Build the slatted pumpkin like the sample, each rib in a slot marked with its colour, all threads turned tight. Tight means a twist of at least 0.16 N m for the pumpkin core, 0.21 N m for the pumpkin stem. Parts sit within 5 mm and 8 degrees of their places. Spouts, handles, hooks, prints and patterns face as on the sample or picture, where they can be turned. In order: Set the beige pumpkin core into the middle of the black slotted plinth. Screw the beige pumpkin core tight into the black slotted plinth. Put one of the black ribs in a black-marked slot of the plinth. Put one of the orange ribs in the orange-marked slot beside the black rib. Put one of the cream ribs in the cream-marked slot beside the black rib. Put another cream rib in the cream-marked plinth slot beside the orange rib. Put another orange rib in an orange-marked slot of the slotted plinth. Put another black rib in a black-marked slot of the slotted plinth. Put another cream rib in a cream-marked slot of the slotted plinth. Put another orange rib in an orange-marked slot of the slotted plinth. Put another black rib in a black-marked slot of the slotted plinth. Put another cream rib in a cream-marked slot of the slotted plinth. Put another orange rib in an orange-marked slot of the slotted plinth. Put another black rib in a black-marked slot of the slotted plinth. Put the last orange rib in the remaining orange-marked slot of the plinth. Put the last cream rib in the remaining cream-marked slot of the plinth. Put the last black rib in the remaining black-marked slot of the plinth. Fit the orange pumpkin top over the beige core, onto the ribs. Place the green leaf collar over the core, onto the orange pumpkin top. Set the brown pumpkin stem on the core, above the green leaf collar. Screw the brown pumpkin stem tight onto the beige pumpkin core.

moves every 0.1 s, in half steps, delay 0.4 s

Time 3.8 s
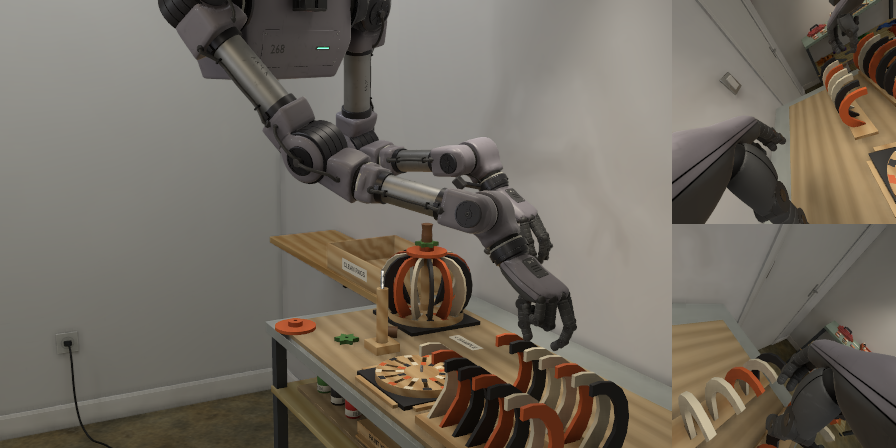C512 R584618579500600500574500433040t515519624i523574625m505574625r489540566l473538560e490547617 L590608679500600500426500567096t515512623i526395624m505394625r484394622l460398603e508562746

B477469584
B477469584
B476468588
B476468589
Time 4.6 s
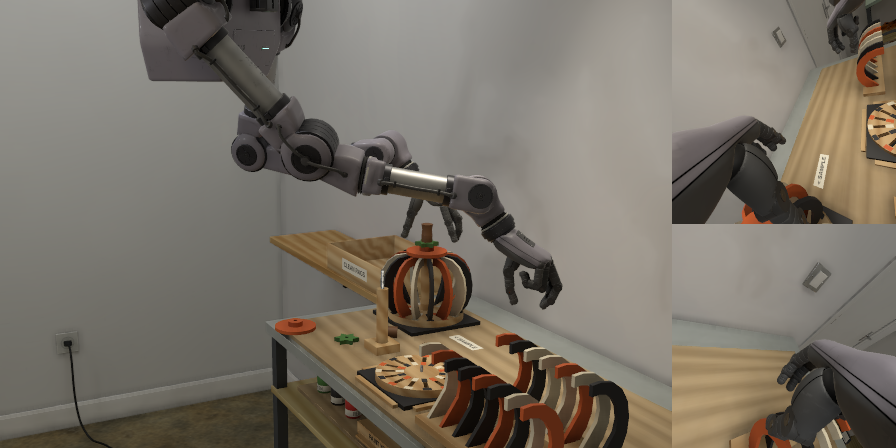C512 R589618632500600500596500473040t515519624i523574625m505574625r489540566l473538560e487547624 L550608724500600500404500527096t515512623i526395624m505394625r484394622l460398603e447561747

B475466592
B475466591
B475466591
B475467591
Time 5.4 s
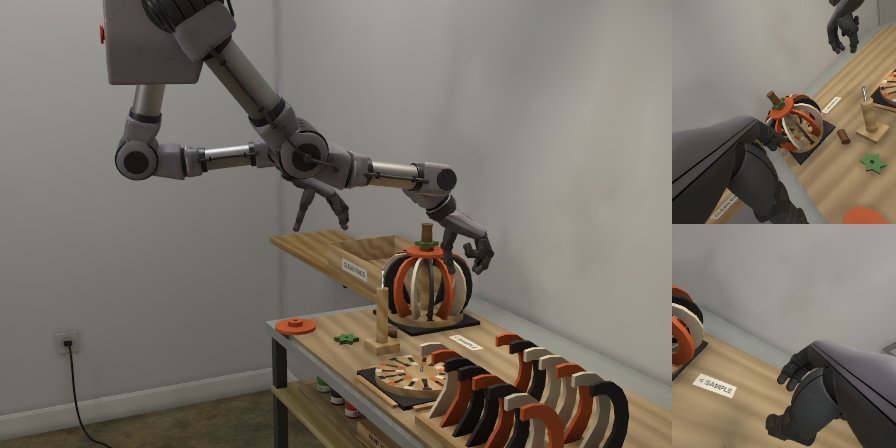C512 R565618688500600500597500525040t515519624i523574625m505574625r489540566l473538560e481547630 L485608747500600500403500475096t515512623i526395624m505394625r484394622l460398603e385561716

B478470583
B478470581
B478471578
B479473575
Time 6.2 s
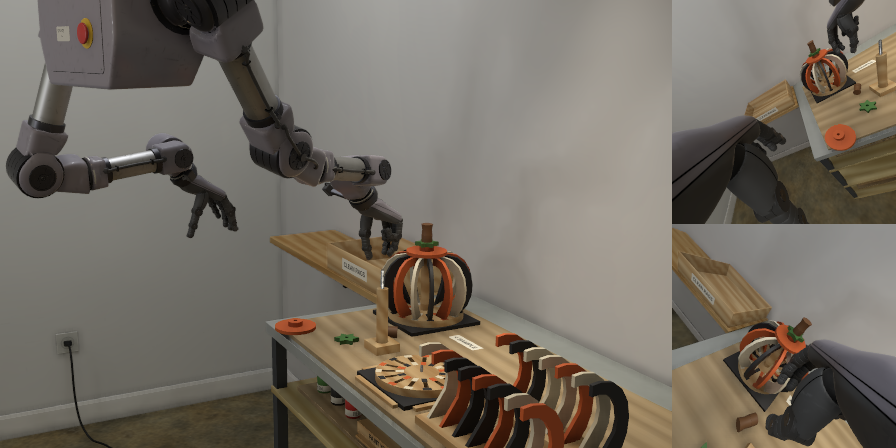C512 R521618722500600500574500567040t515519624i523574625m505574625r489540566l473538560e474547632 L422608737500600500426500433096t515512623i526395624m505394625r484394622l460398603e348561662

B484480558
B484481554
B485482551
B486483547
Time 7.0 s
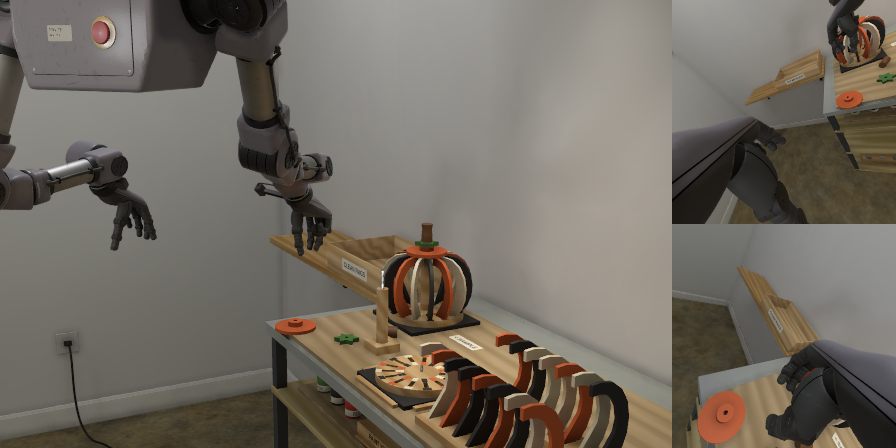C512 R480618732500600500545500589040t515519624i523574625m505574625r489540566l473538560e468547631 L383608711500600500455500411096t515512623i526395624m505394625r484394622l460398603e340562615

B493493523
B495494518
B496496513
B498497507
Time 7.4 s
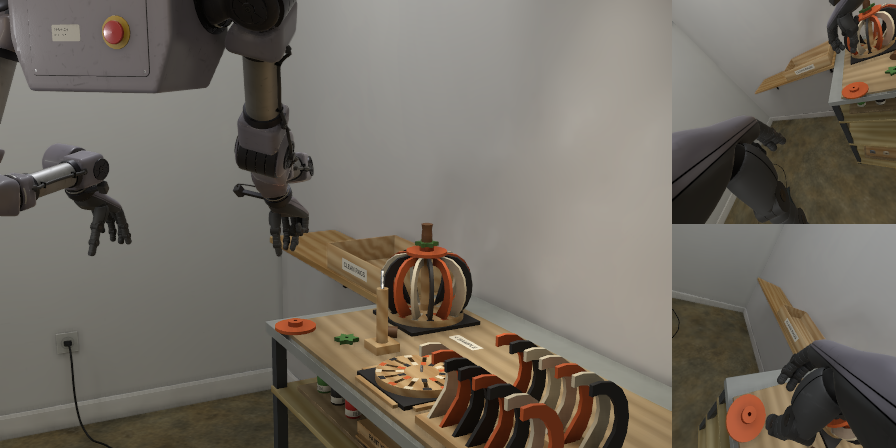C512 R467618732500600500535500594040t515519624i523574625m505574625r489540566l473538560e467547630 L373608700500600500465500406096t515512623i526395624m505394625r484394622l460398603e341562600

hold
hold
hold
hold
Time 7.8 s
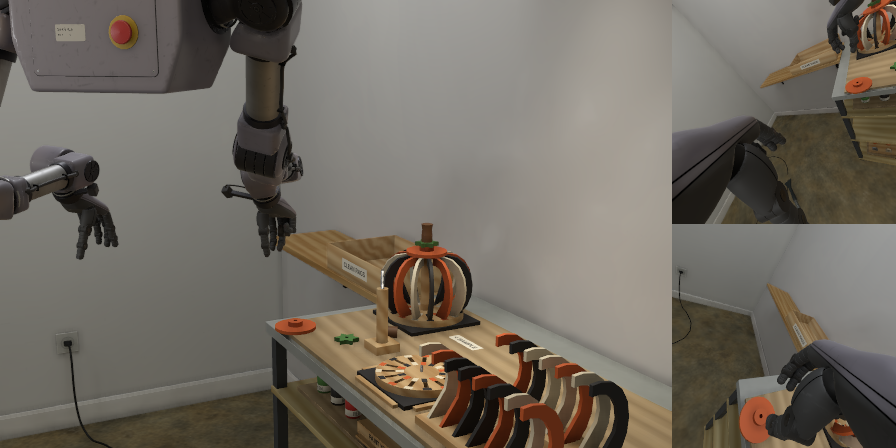C512 R461618731500600500530500595040t515519624i523574625m505574625r489540566l473538560e466547629 L368608694500600500470500405096t515512623i526395624m505394625r484394622l460398603e342562593

hold
hold
R502500500
R512502503504504498500
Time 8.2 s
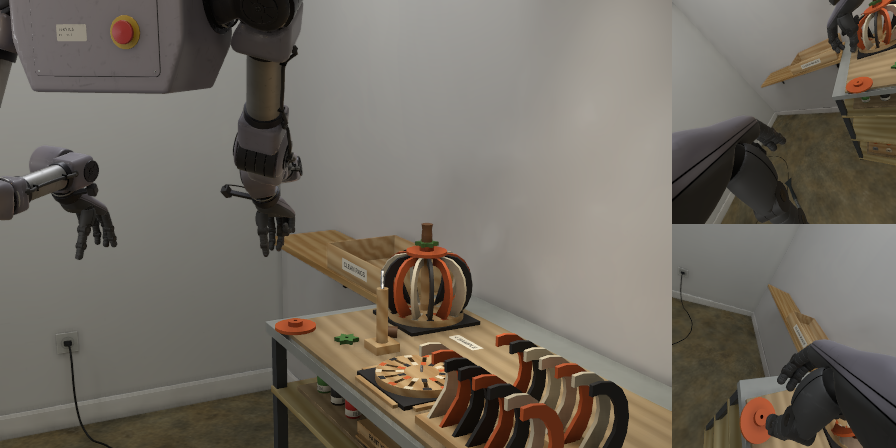C512 R460618731500600500529500596040t515519624i523574625m505574625r489540566l473538560e466547629 L368608694500600500471500404096t515512623i526395624m505394625r484394622l460398603e342562592

R526502506508508495500
R544504507515512489500
R557504509521514488500
R571502510527516486500
R581498513533516483500
R585490511540514481500
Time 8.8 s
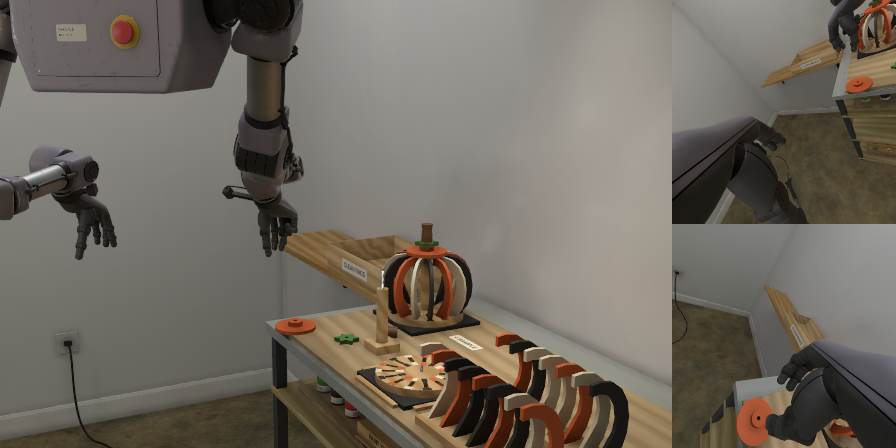C512 R463618732502600503532497595040t515519624i523574625m505574625r489540566l473538560e466547629 L368608694500600500471500404096t515512623i526395624m505394625r484394622l460398603e342562592

R586486507544508481500
R582480503545502484500
R570478498545492486500
R557476491543476483500
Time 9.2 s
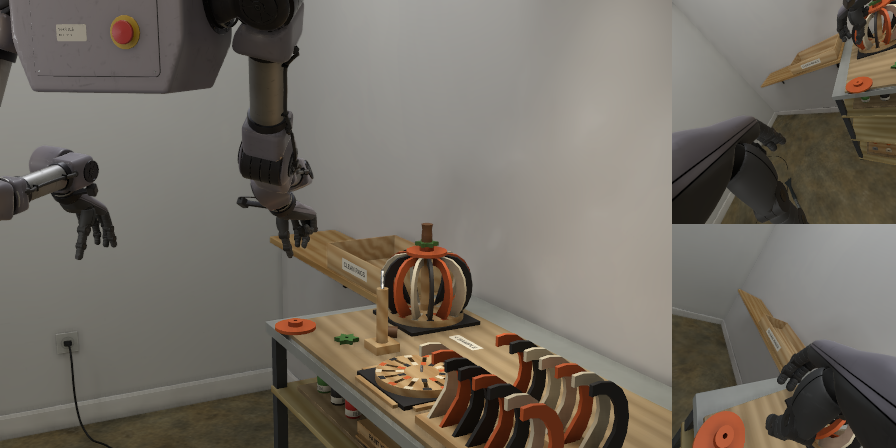C512 R477618735512597520540477588040t515519624i523574625m505574625r489540566l473538560e469550625 L368608694500600500471500404096t515512623i526395624m505394625r484394622l460398603e342562592

R540482481534458477500
R516492473520444472500e530522456
R501504462508436471500
R493502457500434478500
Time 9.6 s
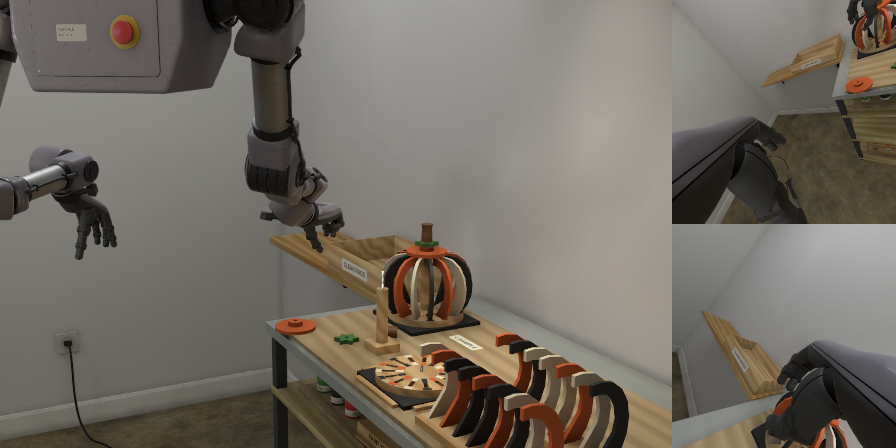C512 R494614737523584548537446576040t515519624i523574625m505574625r489540566l473538560e473555618 L368608694500600500471500404096t515512623i526395624m505394625r484394622l460398603e342562592

R499484464493438491500
R508470471482446501500
R520468470470458502500
R535476459458470501500
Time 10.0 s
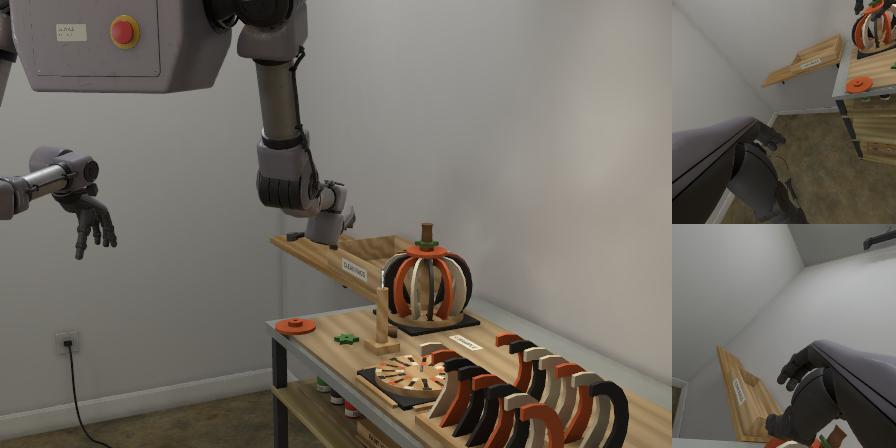C512 R498612733515571569499431572040t515519624i523574625m505574625r489540566l473538560e479559610 L368608694500600500471500404096t515512623i526395624m505394625r484394622l460398603e342562592

R548484450452482498500
R559488444448494496500
R563488443448504494500
R565484445452512492500
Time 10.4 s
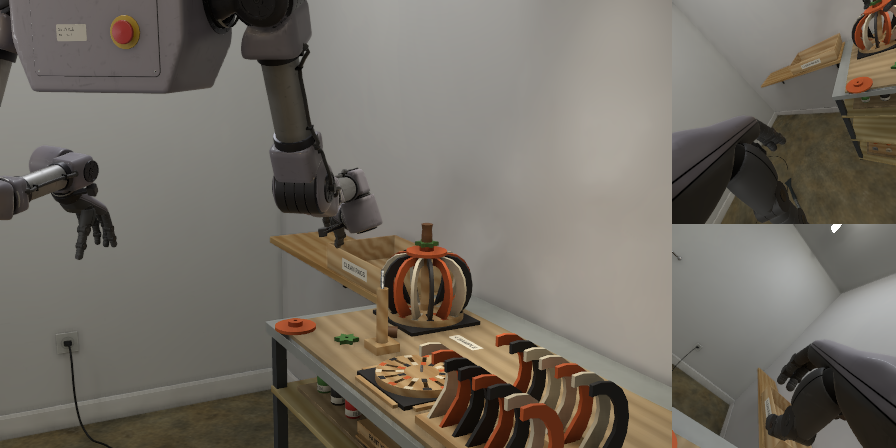C512 R499608725491579561468439573040t515519624i523574625m505574625r489540566l473538560e486560606 L368608694500600500471500404096t515512623i526395624m505394625r484394622l460398603e342562592

R562484451459516491500
R556482456465518491500
R545482463473518492500
R534486475480516494500
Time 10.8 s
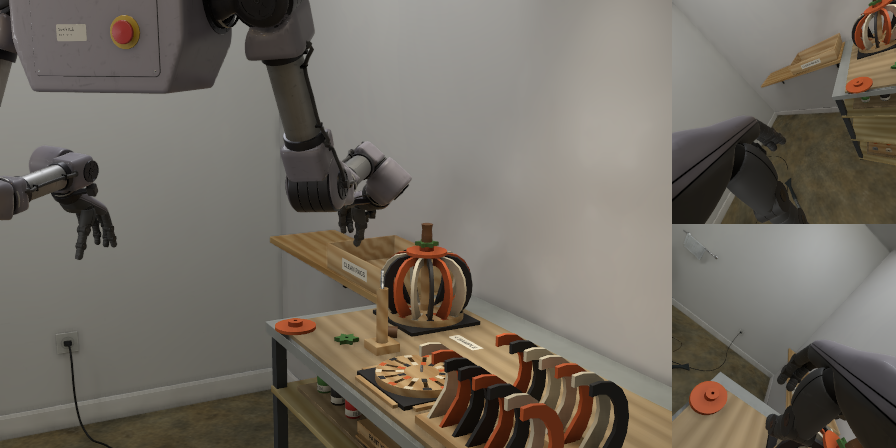C512 R510606712490595530462469587040t515519624i523574625m505574625r489540566l473538560e491559606 L368608694500600500471500404096t515512623i526395624m505394625r484394622l460398603e342562592

R521492484488510497500
R509496493494504498500
hold
R498502500
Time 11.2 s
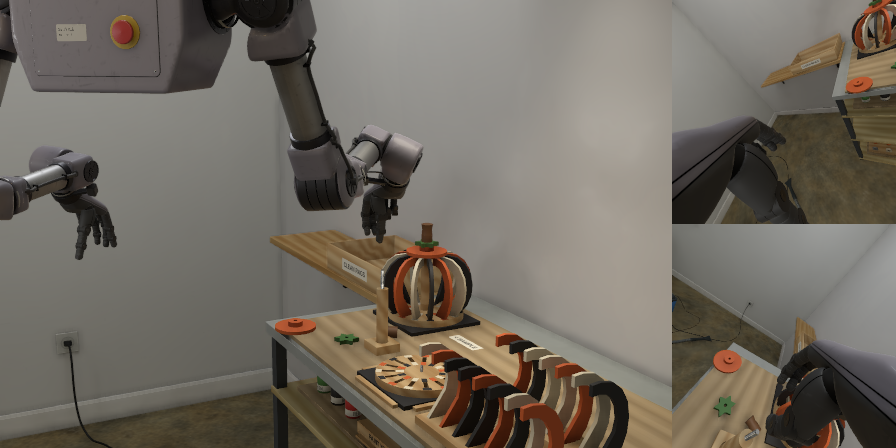C512 R522603702498600506472494596040t515519624i523574625m505574625r489540566l473538560e495558606 L368608694500600500471500404096t515512623i526395624m505394625r484394622l460398603e342562592

hold
hold
R500514500
R500534500
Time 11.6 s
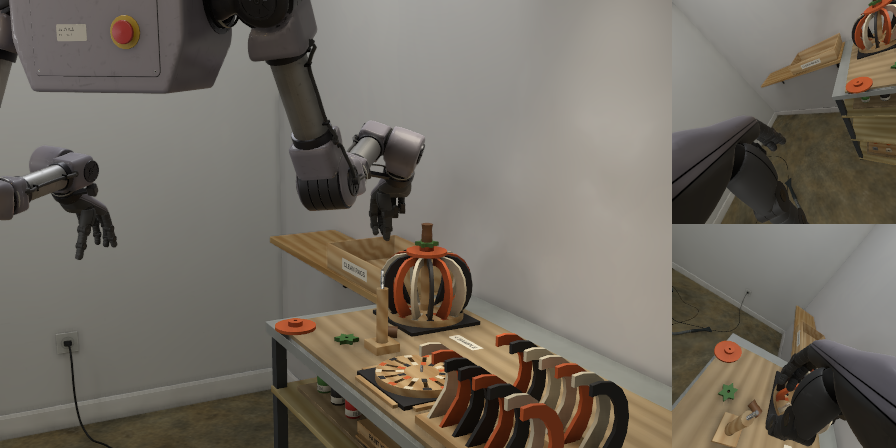C512 R524602700500600500477500597040t515519624i523574625m505574625r489540566l473538560e495558606 L368608694500600500471500404096t515512623i526395624m505394625r484394622l460398603e342562592

R498562500
R498586502
R500586502
R500570500
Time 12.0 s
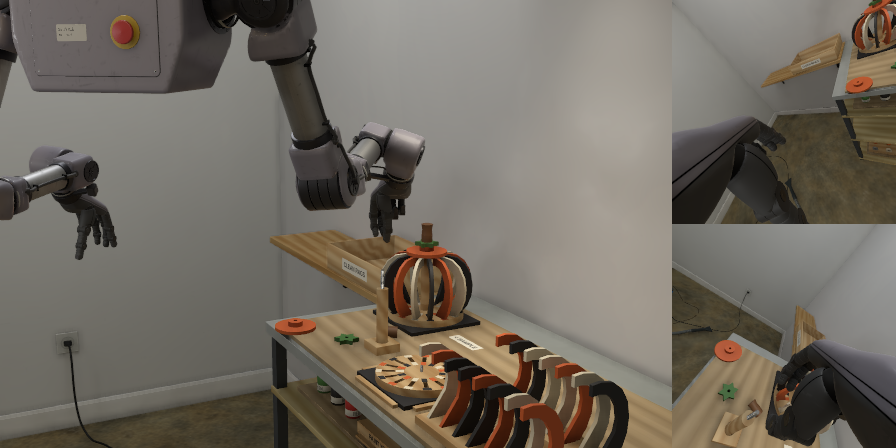C512 R525603700500600500477500597040t515519624i523574625m505574625r489540566l473538560e495558606 L368608694500600500471500404096t515512623i526395624m505394625r484394622l460398603e342562592

R502554500
R500548500
R500546500
R500546500
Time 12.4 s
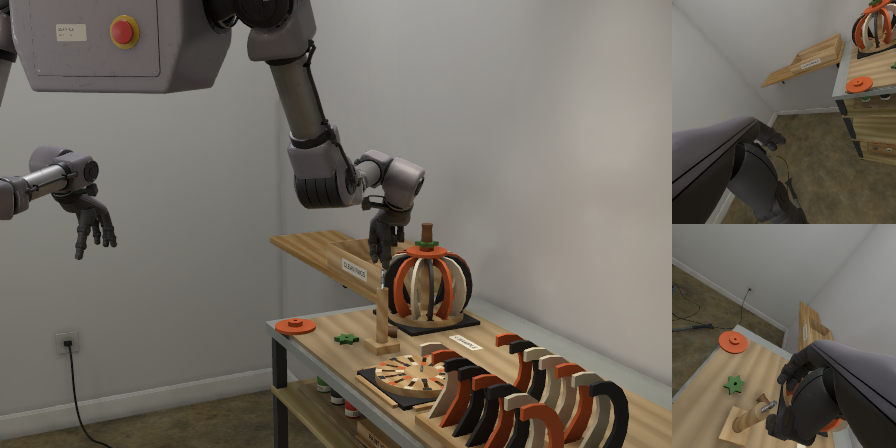C512 R524619700500600500476500597040t515519624i523574625m505574625r489540566l473538560e494558607 L368608694500600500471500404096t515512623i526395624m505394625r484394622l460398603e342562592

R500544500
R500538502
R500526500
hold
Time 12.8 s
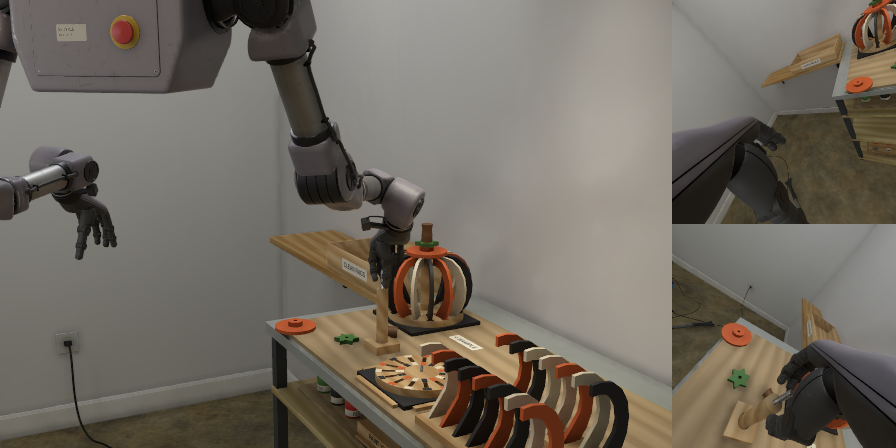C512 R524630700500600500477500597040t515519624i523574625m505574625r489540566l473538560e494557610 L368608694500600500471500404096t515512623i526395624m505394625r484394622l460398603e342562592

R500502500
hold
Ri500499500
Rt500504500i500496500m500496500
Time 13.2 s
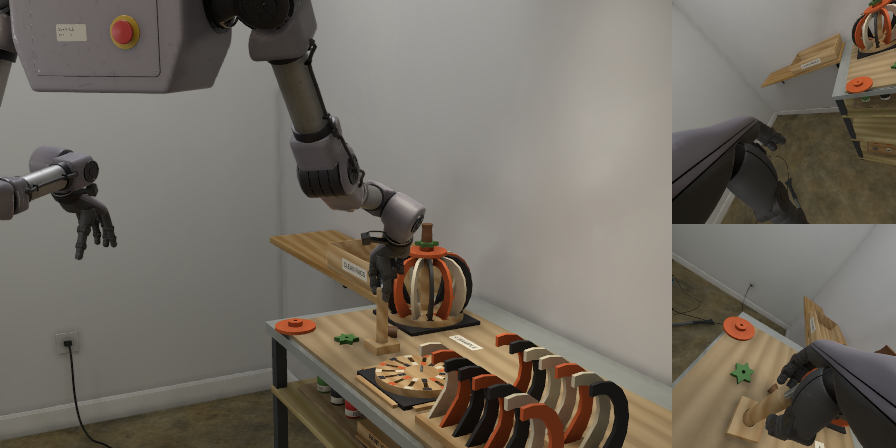C512 R525636700500600500477500597040t515519624i523574625m505574625r489540566l473538560e495554614 L368608694500600500471500404096t515512623i526395624m505394625r484394622l460398603e342562592

R498500500500500502500t500505500i500495500
Ri500495500m500496500
Rt500504500i500495500m500496500
Rt500503500i500495500m500496500
Rt500504500i500495500m500496500
Rt500504500i500495500m500496500
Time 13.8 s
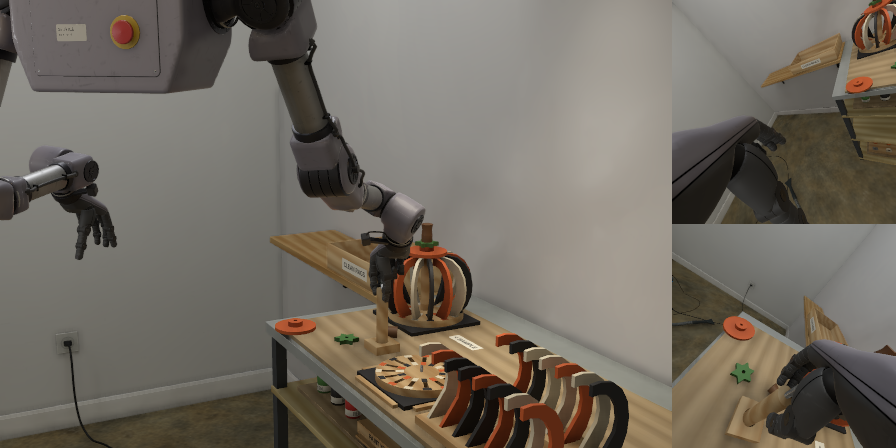C512 R524636700500600500477500597034t515522624i523571625m505571625r489540566l473538560e495554614 L368608694500600500471500404096t515512623i526395624m505394625r484394622l460398603e342562592

Rt500504500i500495500m500496500
Rt500501500i499495500m500496500
Ri500498500m500499500
Rt501509498i500496499m500497499r500500499l500500499
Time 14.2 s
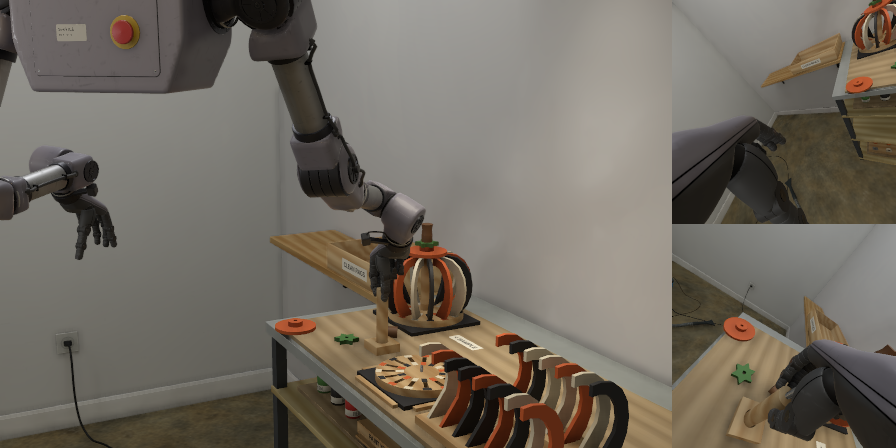C512 R524636700499600500477500597025t515526624i522565625m505566625r489540566l473538560e495554614 L368608694500600500471500404096t515512623i526395624m505394625r484394622l460398603e342562592

Rt501518495i499493497m500495497r500500497l500500497
Rt502522493i499491496m500492496
Rt502520494r500500497
R500488500i499489497m500490497r500500497l500500498
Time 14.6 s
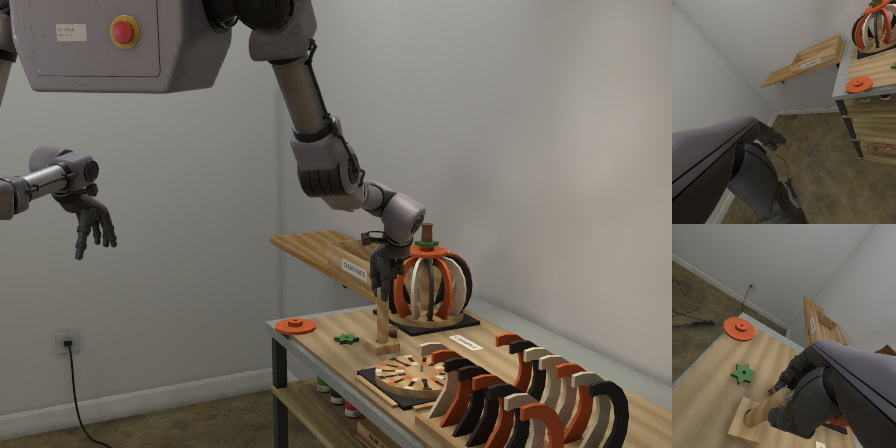C512 R524636700499600500477500597021t515526625i522562626m505563625r489540566l473538560e495554614 L368608694500600500471500404096t515512623i526395624m505394625r484394622l460398603e342562592

R500470500i499489497l500500498
R500464496500486500500t502519494r500500497l500500498
R503472492502466500500r500501497l500500498
R505478484502450500500
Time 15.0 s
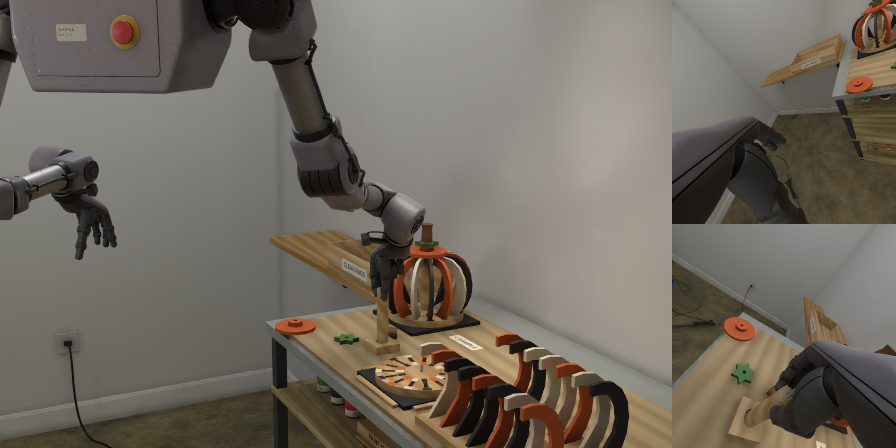C512 R524637700499600500477500597018t515530624i522562625m505563625r489540563l473538557e495554614 L368608694500600500471500404096t515512623i526395624m505394625r484394622l460398603e342562592

R508480475500442500500m500491496r500501497l500501498
R509478459500436502500
R514476445500432502500
R520472429500430502500r500501499l500501499
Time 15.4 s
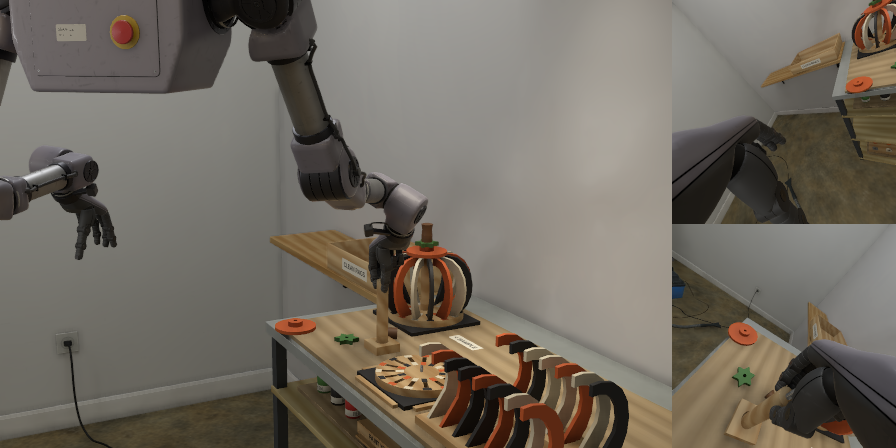C512 R524631699500600500467500594018t515529624i522562626m505563625r489541559l473538554e497555612 L368608694500600500471500404096t515512623i526395624m505394625r484394622l460398603e342562592

R524472420500426502500
R531480416498422502500
R534488420498422502500l500501499
R536496423498422502500
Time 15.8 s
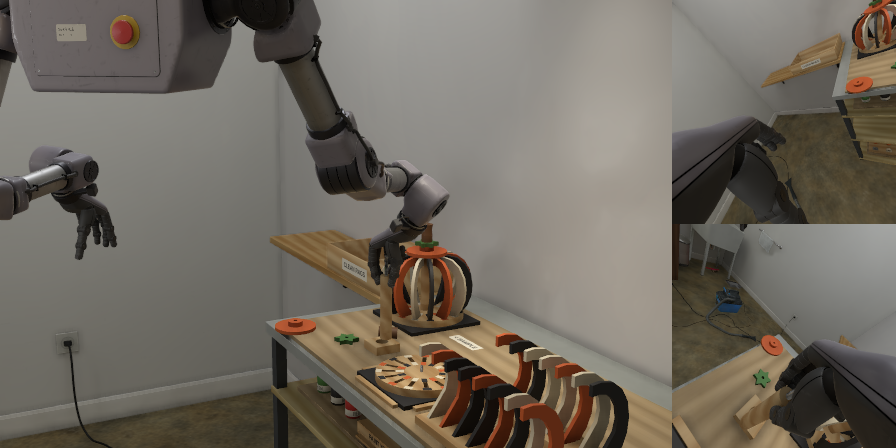C512 R526626691500600501430499571018t515529624i522561626m505563625r488542556l473538553e505552612 L368608694500600500471500404096t515512623i526395624m505394625r484394622l460398603e342562592

R536500421498422500500
R537502417498422500500
R535504415498424500500
R528506426498438500500
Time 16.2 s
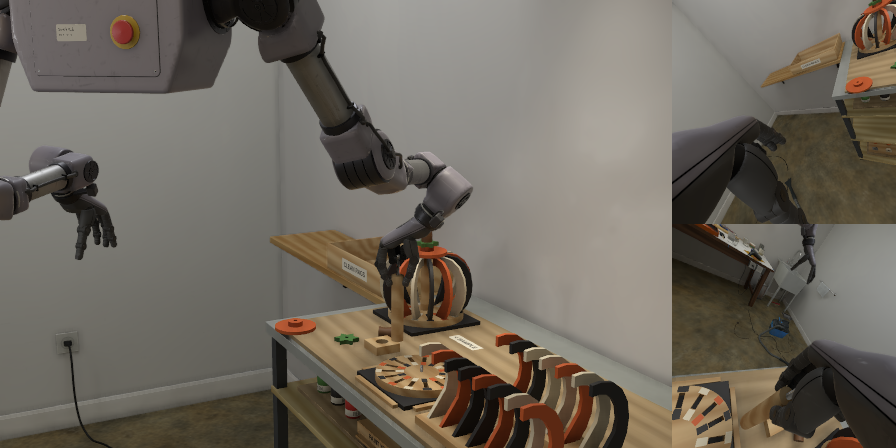C512 R532622675499600500403499526018t515529624i522561626m505563625r488543556l472539552e512549612 L368608694500600500471500404096t515512623i526395624m505394625r484394622l460398603e342562592

R521508443498454500500
R511510467498474500500
R503510486
R500508498
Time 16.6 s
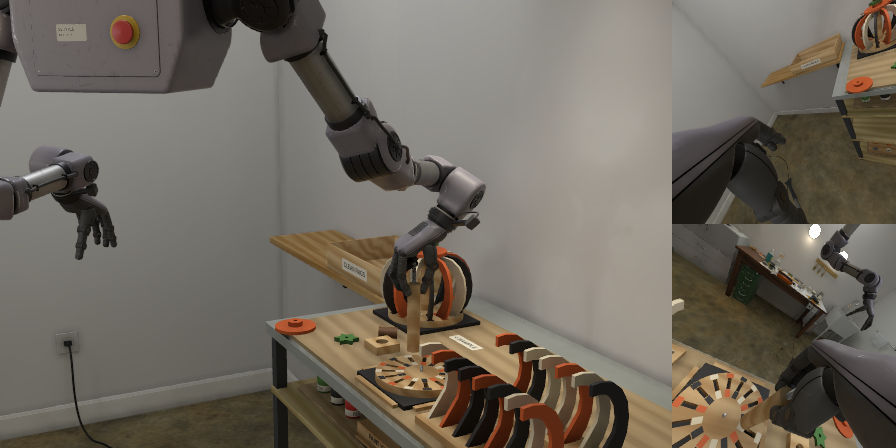C512 R539622659499600500404499472018t515529624i522561626m505563625r488543556l472540551e514547613 L368608694500600500471500404096t515512623i526395624m505394625r484394622l460398603e342562592

hold
hold
hold
hold
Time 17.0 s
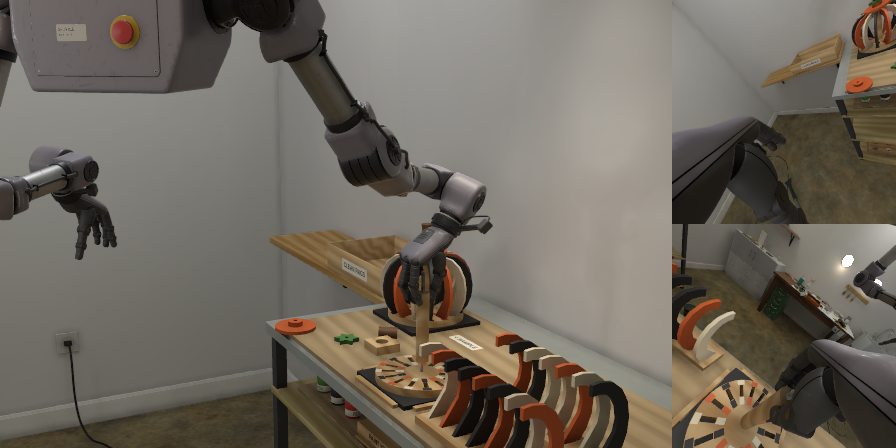C512 R542624651499600499412499452018t515529624i522561626m505563625r488543556l472540551e513548612 L368608694500600500471500404096t515512623i526395624m505394625r484394622l460398603e342562592

R500504500
R500508500502500500500
R500510500
R500510498
R500508500
